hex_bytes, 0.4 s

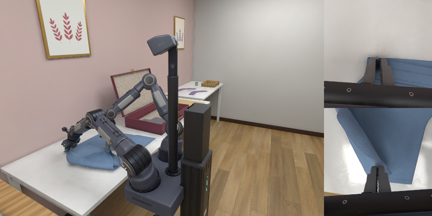R -353 616 1094, -13 97 -22, 47 26 84, 2. L -691 703 1238, -54 79 30, 49 0 87, 9. Base. Camera 1501, -1 31 95, 100 2 0

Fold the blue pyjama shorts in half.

800800800800800800FF57FE82B800800800800EEC800800800
